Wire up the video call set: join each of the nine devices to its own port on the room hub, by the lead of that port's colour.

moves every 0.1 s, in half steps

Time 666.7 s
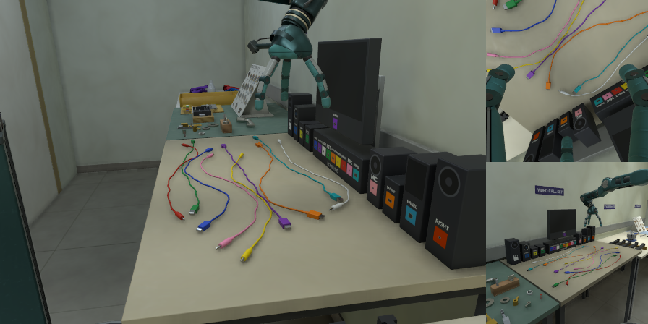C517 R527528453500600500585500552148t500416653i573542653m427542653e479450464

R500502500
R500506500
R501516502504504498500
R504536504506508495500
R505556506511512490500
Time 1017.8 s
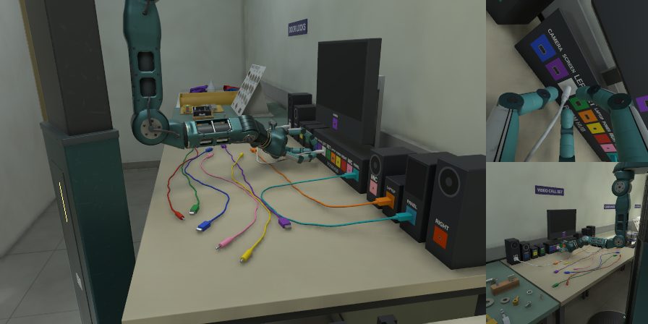C517 R552575518596525514525452416030t500477652i520512652m480512652e439544473

R474456497498496501500
R471466505496488502500
R471480514495478503500
R471494522493470504500
R473500522492464506500
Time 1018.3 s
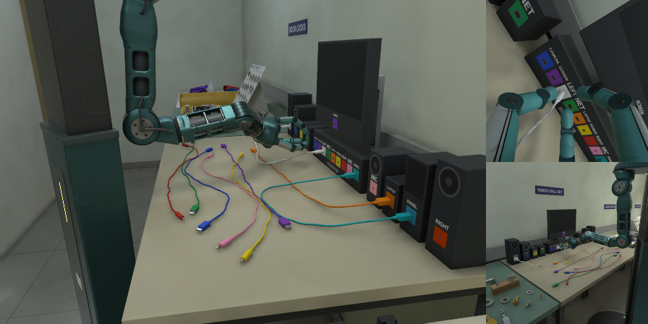C517 R544567520592528527538450422030t500476652i520512653m479512652e435544472

R473504522492464506500
R475504522492464506500
R473504522492464506500
R475504522494464505500
R475504522494464505500
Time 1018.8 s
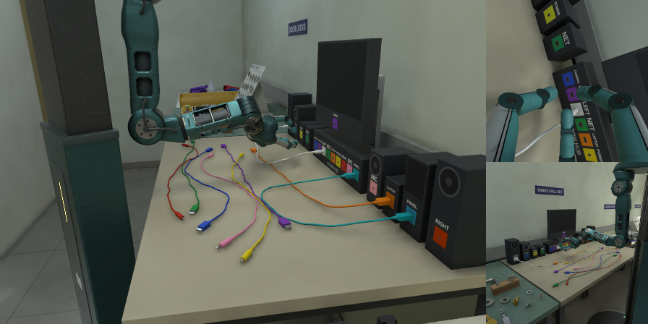C517 R537568527577535553563448442030t500476652i520512652m479512652e439544474

R474506520494464505500
R478504518494468505500
R480504514494472505500
R484502513495478503500
R488504511496482502500
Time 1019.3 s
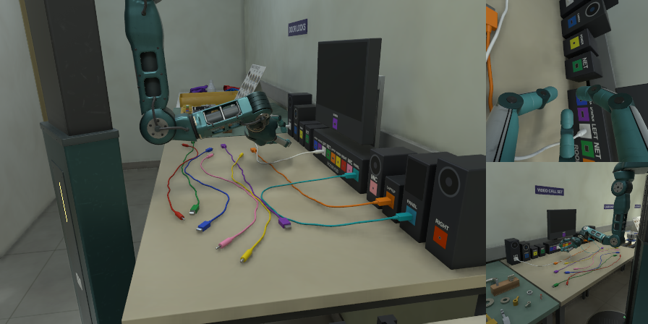C517 R530569532559541569578448465030t500476652i520512652m479512652e446545475

R492502506
R496502502
hold
hold
R500504500
Re500494500
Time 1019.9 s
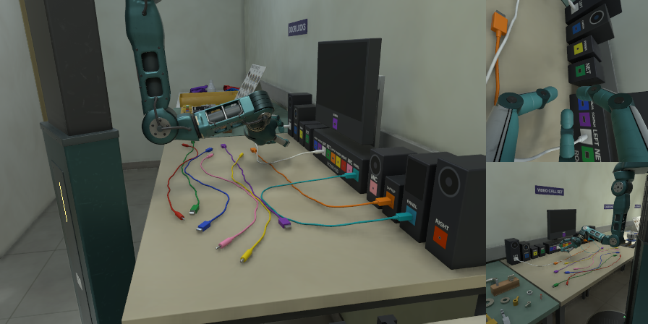C517 R529569533556542572580448468030t500476652i520512652m479512652e447545476

Re502486499
Re500476500
R500504500e500470500
Re500464500
Re500462500
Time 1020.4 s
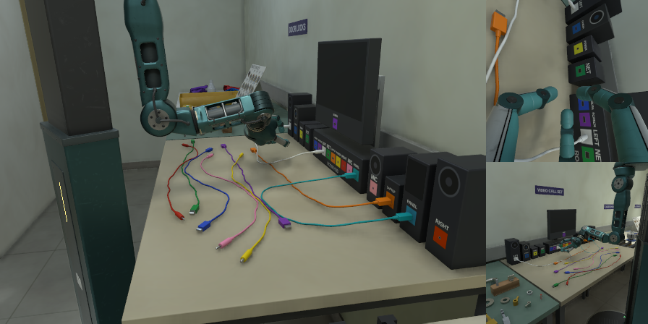C517 R529569533556542572580448468030t500476652i520512652m479512652e446538476

Re502460499
Re503458501
Re504458500
Re505460502
Re507466501
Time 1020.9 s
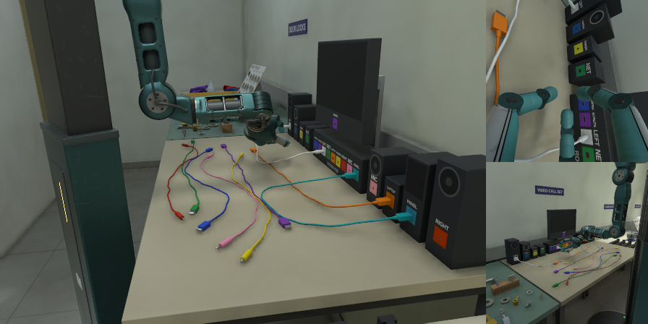C517 R529569533556542572580448468030t500476652i520512652m479512652e447528476

Re507470501
R500500500e505476502
Re504484500
hold
hold
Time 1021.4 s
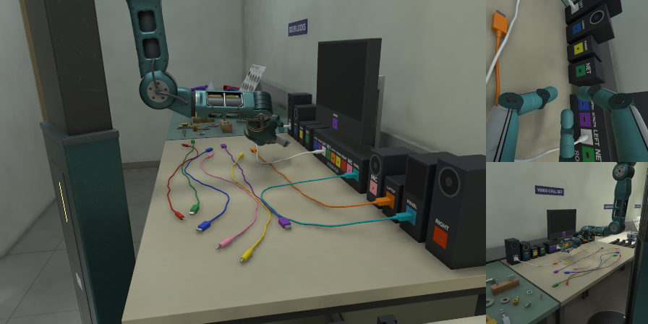C517 R529569533556542572580448468030t500476652i520512652m479512652e448522476

R500502500498498501500
R496502504498494501500
R493504508499488503500
R487506513497480504500
R483508515493476504500
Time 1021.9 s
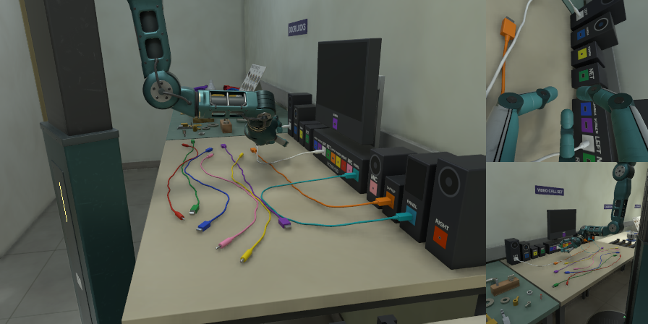C517 R528569534551543575582449474030t500476652i520512652m479512652e450522476

R479508520493470504500
R477508521492466506500
R474508524492464506500
R474510524492464506500
R474510524492464506500
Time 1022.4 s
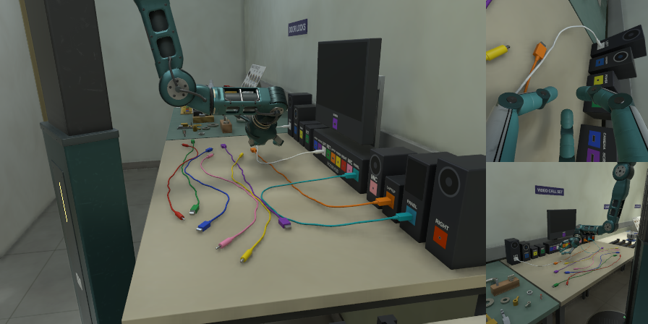C517 R520571540523551583588452505030t500476652i520512652m479512652e460521479

R474512524492464506500
R474514524492464506500
R476514523492466506500
R479514520493472504500
R481514516495476503500
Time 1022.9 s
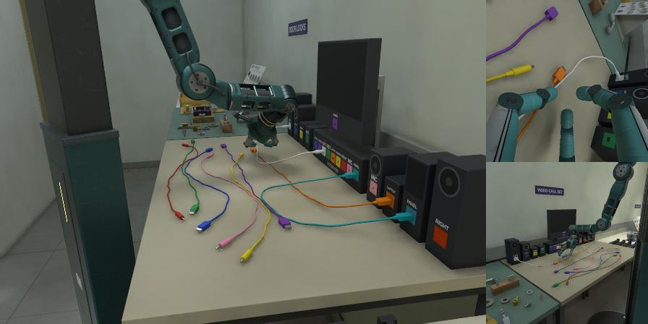C517 R513575546495557582584458534030t500476652i520512652m479512652e470518484

R484512513496480502500
R488508508496486502500
R494506505
R498504501498498501500
hold
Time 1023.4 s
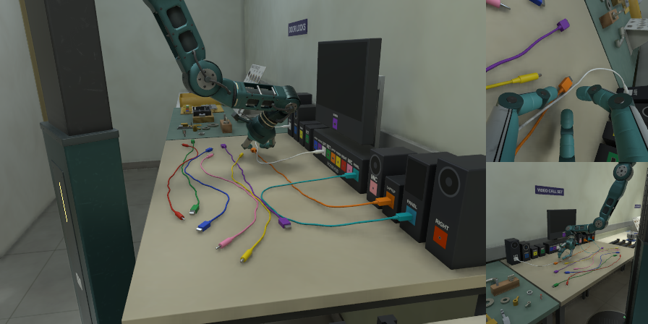C517 R510576548486559579580460544030t500476652i520512652m479512652e474517487

hold
R497504517t500502500i498499500m502499500
R496506536t500502499i497498499m502499499
R492508551502498499500t500507498i491495497m508495497
R491508558t500501500i499499500m501500500
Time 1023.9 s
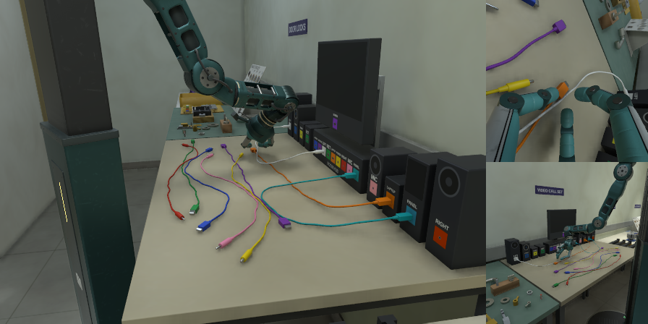C517 R509577554485559580580460544023t500480651i517510651m482510651e475516489

R490508561t500504499i494497498m505497498
R490510556t500498502i503502502m498501502
R491518545500498500500t500498501i503502501
R494524532
R496524520
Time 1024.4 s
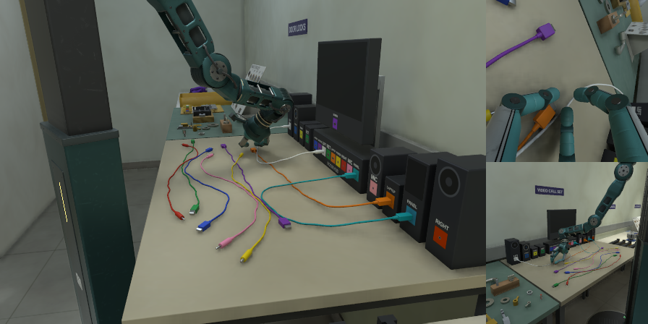C517 R507581567484558580579459545024t500479652i517510652m483510652e480512497

R498522510
hold
R500506500
hold
Rm499501500
Rt500497500i503502500m496502500
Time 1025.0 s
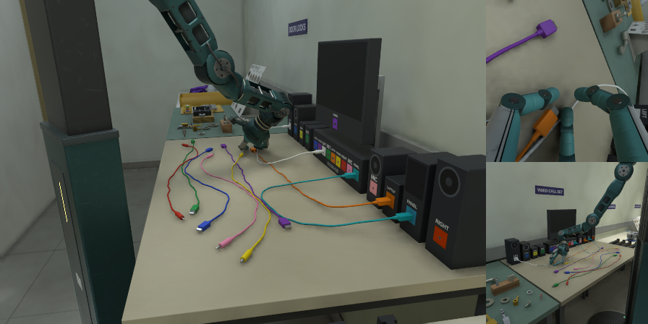C517 R507583568484558580579459545025t500479652i518510652m483510652e481511499

Rt500495500i505503500m493504500
Rm493504500
Rt500497500m493504500
R501504497t500497500m494503501
R502504490
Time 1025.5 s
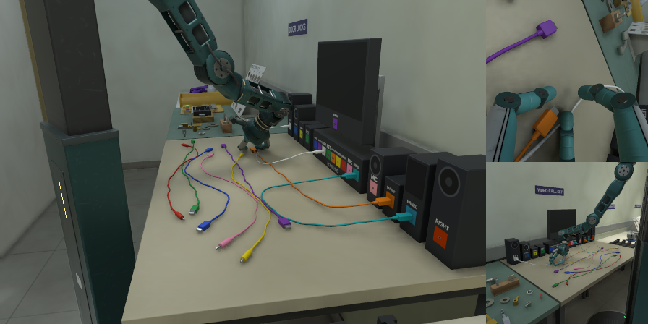C517 R507583568484558580579459545036t500474652i523513652m477513651e481511499

R504506480t500498501
R506506472m496502502
R506506468
R505506466
R505506466
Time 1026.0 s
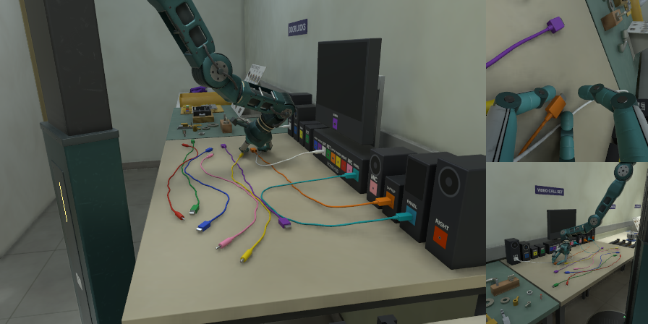C517 R508583561484558580579459545037t500474652i523513652m476514652e480513495

R504506469m498501501
R505506470
R503508479m499501501
R499508489
R496508502m499500500
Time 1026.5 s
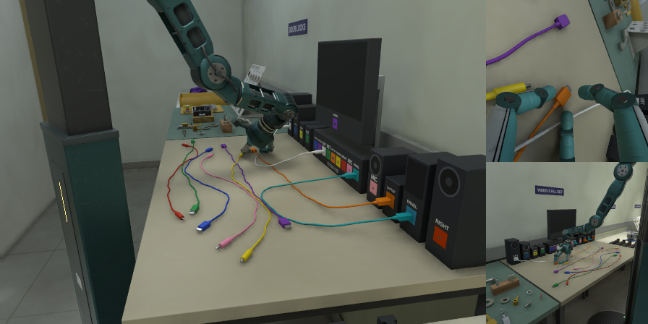C517 R509583557485558580579459545037t500474652i523513652m476514653e479514492

R495510512
R495510512m500500501
Rm500500501
hold
hold
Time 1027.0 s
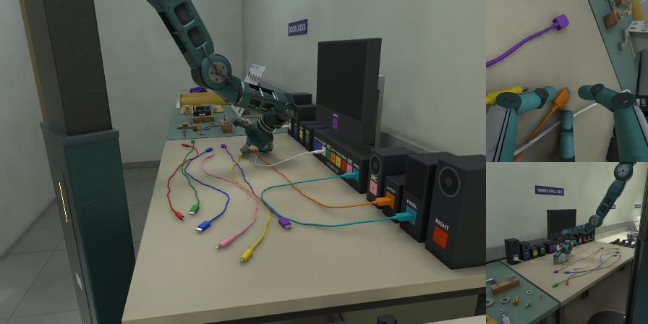C517 R509583559485558580579459545035t500475652i523513652m478513653e480513493

Rt500504501i496497500m505497500
Rt500510500i491495500m510494499
Rt500510500i490494500m505497499
Rt500505500i496497500m505497500
Rt500501499m502499499
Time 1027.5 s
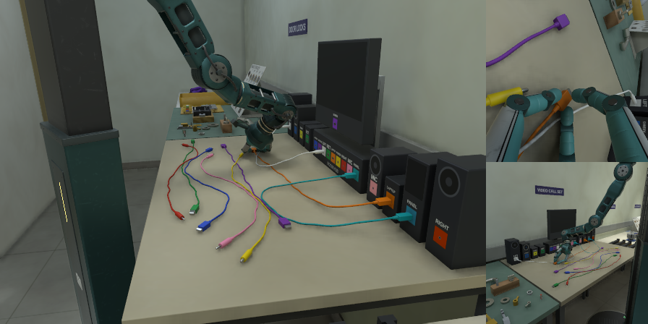C517 R509583559485558580579459545019t500482653i514508652m483510653e480513493

Rt500507497i493496496m509495496
Rt500513494i486492492m516491491
Rt500516492i484491490m520489489
Ri489494493
Rt500515493i496497498
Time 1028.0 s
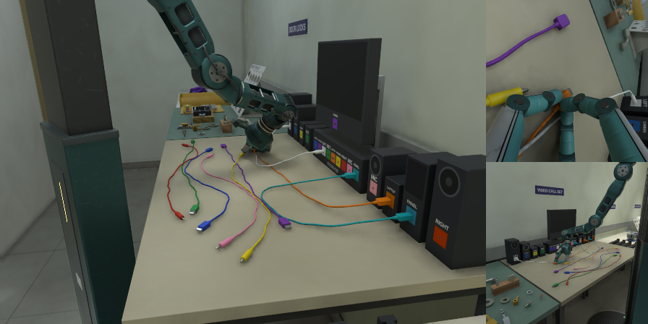C517 R509584559485558580579459545007t500484652i499499643m485509652e480513493

hold
hold
R500494500
R499486498
R500474496
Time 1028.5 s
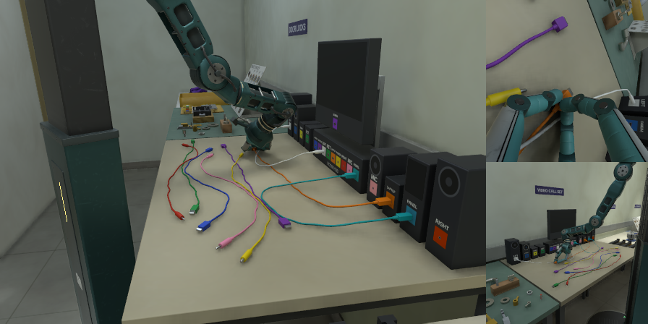C517 R509581559484559579579460545007t500484652i498499644m485509652e479514493

R497466490500502500500
R481466480500506500500
R461474471500510500500
R446482460500514500500
R446486455502520499500
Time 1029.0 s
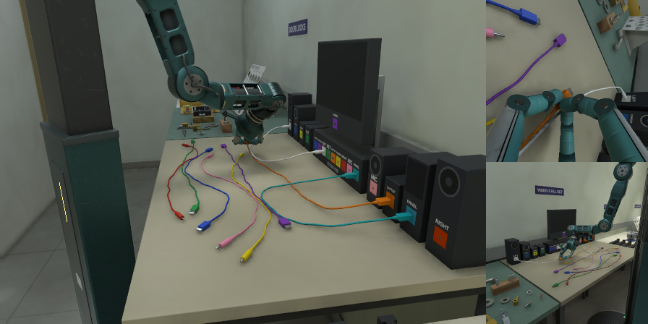C517 R502574553490559580582460540007t500484652i498499644m485509652e464520485

R459492449503526501500
R474496444503530501500
R484498441500532500500
R487498439500532500500
R492496439500532500500
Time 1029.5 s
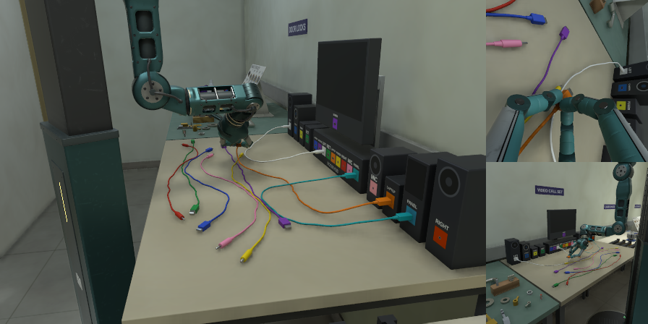C517 R495572536514559580590460514007t500484652i498499644m485509652e443522474

R498498438500534500500
R507498438500536500500
R511498438500536500500
R516498438500536500500
R519500439500536500500
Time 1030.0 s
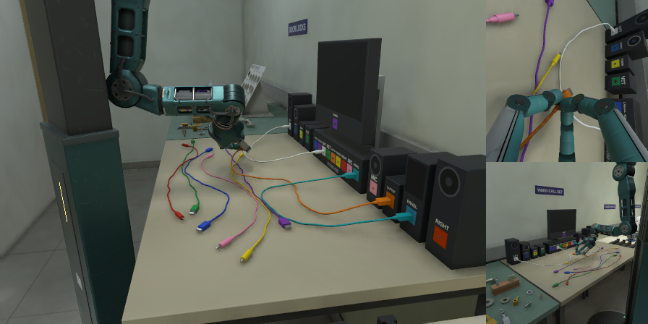C517 R498571520538559571590460485007t500484652i498499644m485509652e428521475

R535498449500538500500
R551498459500538500500
R565496469500538500500
R571494476500538500500
R571494477500540500500
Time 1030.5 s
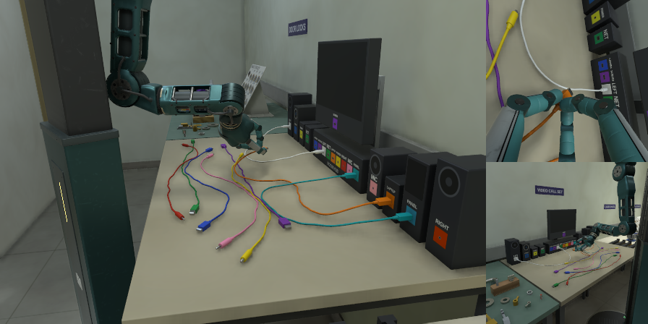C517 R514569510560559554580460455007t500484652i498499644m485509652e428520477

R569494477499540498500
R569492477499540498500
R571492476500538500500
R572494475500538500500
R573496476500538500500
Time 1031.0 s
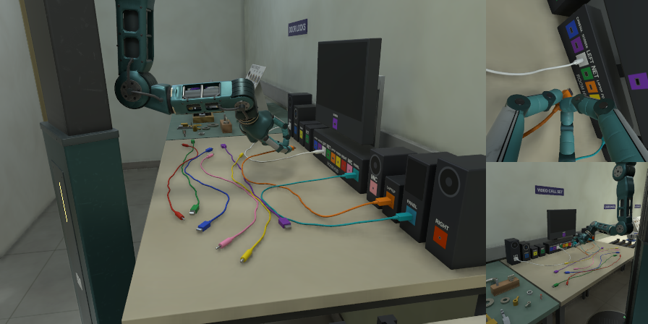C517 R533567503575559530559460430007t500484652i498499644m485509652e434522476

R576502477500538500500
R578510481500536500500
R568524488500526500500
R555532494500514500500
R542532499500506500500
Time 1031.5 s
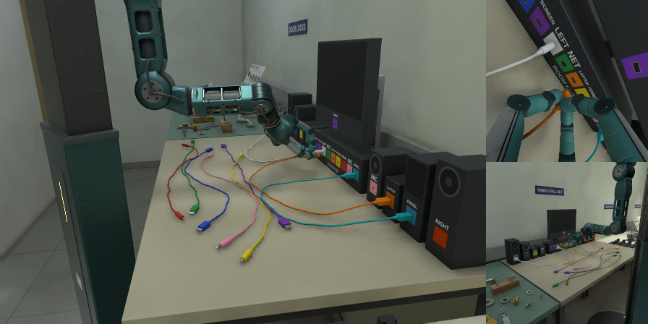C517 R551572499580559512541460418007t500484652i498499644m485509652e446522475

R530524503
R515514504
R505506502
hold
hold
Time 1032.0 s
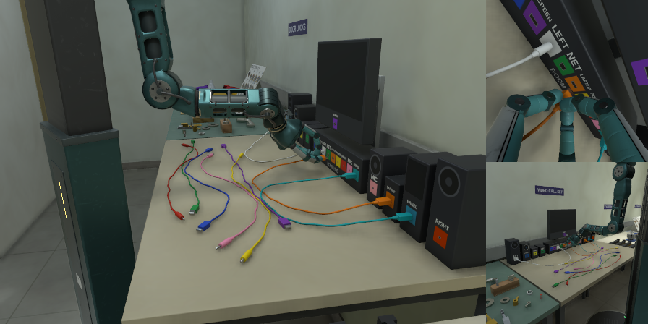C517 R554574499580559511541460418007t500484652i498499644m485509652e450522476

hold
R509504500500496500500
R519504502497494499500
R521502503
R518504504
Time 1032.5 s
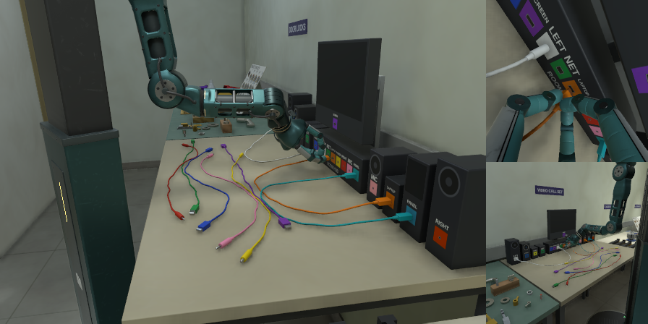C517 R557574500580559513543459420007t500484652i498499644m485509652e453522476

R515502504
R512502501
R509500500
hold
R510502502
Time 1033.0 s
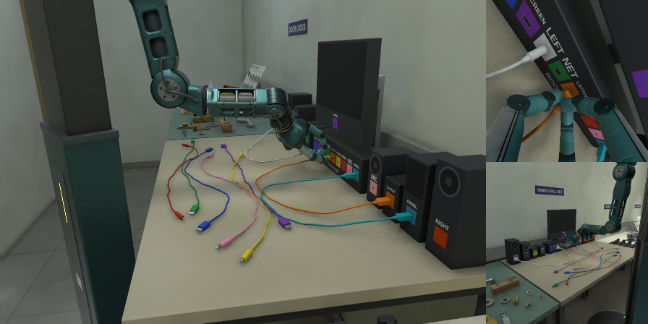C517 R558574500580559513543459420007t500484652i498499644m485509652e456522476

hold
hold
R504500500
R500502500
hold
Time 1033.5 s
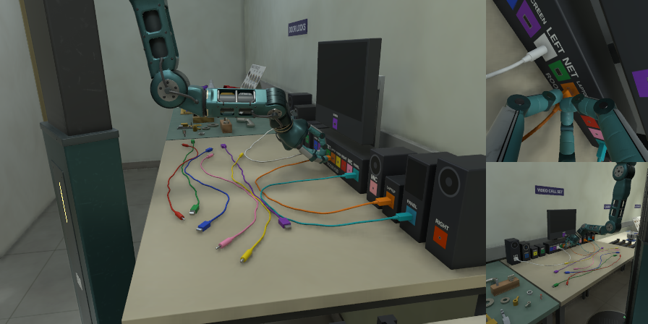C517 R558574500580559513543459420007t500484652i498499644m485509652e455522476

R502504499
R506502499
R511502499
hold
hold
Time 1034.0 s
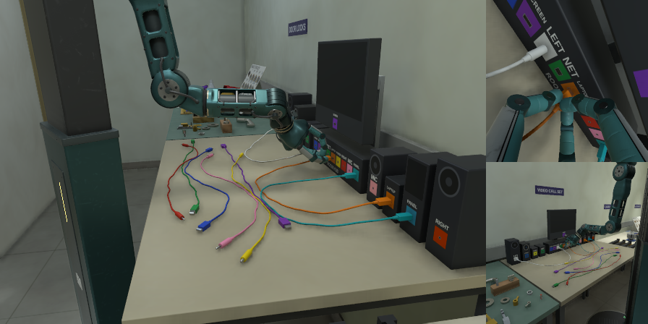C517 R558575500580559513543459420007t500484652i498499644m485509652e456522476

R504502500
R499502498
R499504498
R500506500
R501506502
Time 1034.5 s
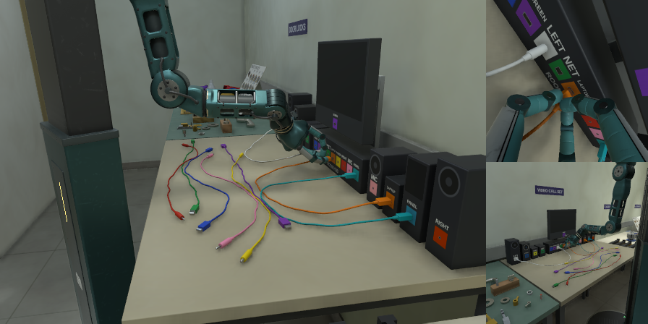C517 R558575500580559513543459420007t500484652i498499644m485509652e455522476

R504504503
R507502501t500511495i504503503m515492493
R510502502t500507497i508505505m510494496
Rt500508497i507504504m511494495
Rt500509496i502501501m514492493
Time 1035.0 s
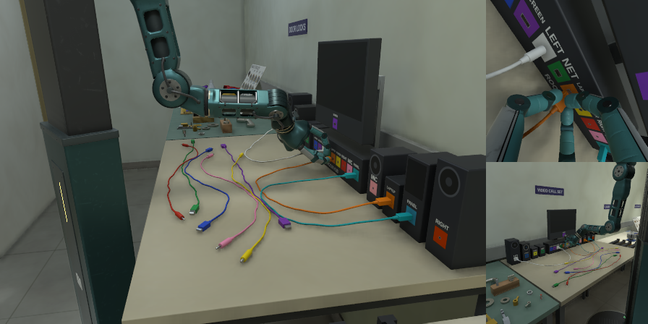C517 R559575500580559513543459420010t500484653i505503648m484509653e456522476

Rt500510495i498499499m515492492
Rt500512495i496498498m517491492
Rt500513494i495497497m518490490
Rt500514493i495497497m520489489
Rt500515493i496498497m520489488
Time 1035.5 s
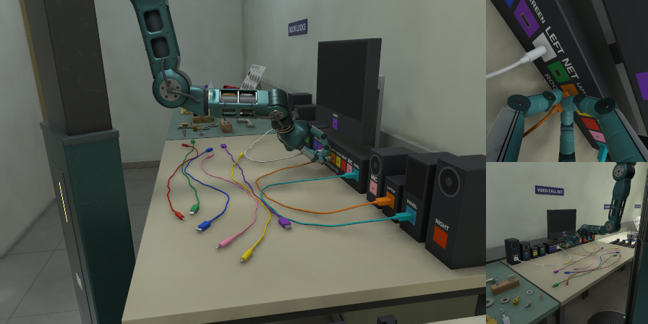C517 R559575500580559513543459420006t500484652i500500645m484509653e456522476

Rm520489488
Rm520489488
hold
hold
hold
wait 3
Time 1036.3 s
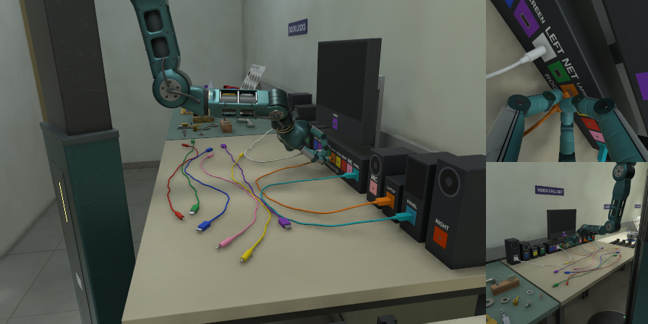C517 R559575500580559513543459420007t500484653i498499643m485509653e456522476

R503500501
R505500502
hold
R505502502
hold
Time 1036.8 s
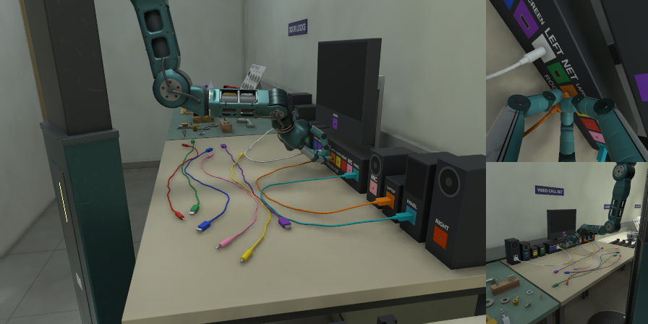C517 R560575500580559513543459420007t500484653i498499643m485509653e457522476

hold
hold
hold
hold
R504502500
hold
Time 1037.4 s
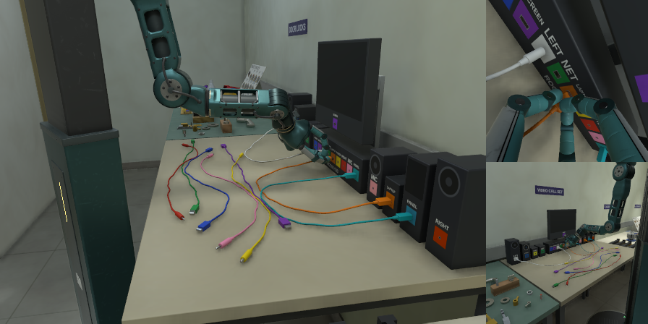C517 R560575500580559513543459420007t500484653i498499643m485509653e457522476

hold
R504500500
hold
R507498501
R507500501
hold
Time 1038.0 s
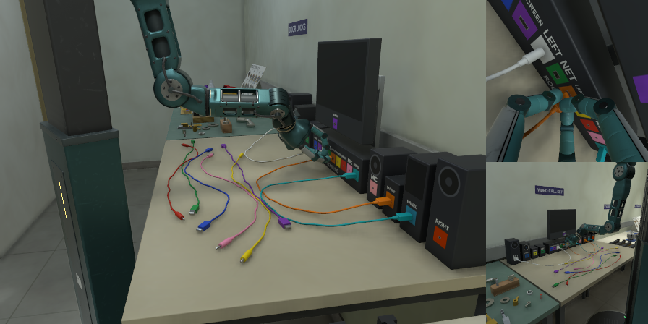C517 R560575500580559513543459420007t500484653i498499643m485509652e457522476

R507502501
hold
hold
R504500500t500508496m510494495
R500500500t500501500m501500500
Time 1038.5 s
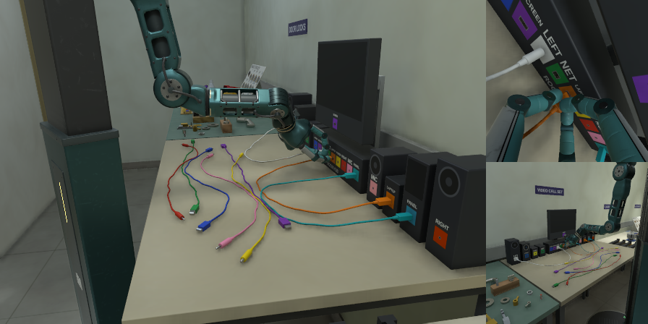C517 R560574500580559513543459420008t500484653i498499643m484509653e457522476

R500502500t500499500i501501500m499500500
R499504498501500497500t500499500m499500500
R492508497504500489500t500498499i503502500m499501499
R483510497504502480500t500498499m498501499
R479512497503502474500t500494499i513507505m495503499
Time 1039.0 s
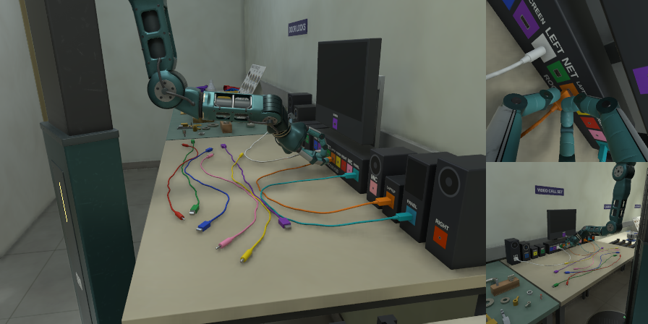C517 R559575500584553513540457419010t500481653i500500643m482510652e453522476

R479510497504502473500i515509507m496502500
R479510495504502473500t500497500i515509507m499501500
R482510496503502474500i510506504
R489510496503502483500i506504503
hold
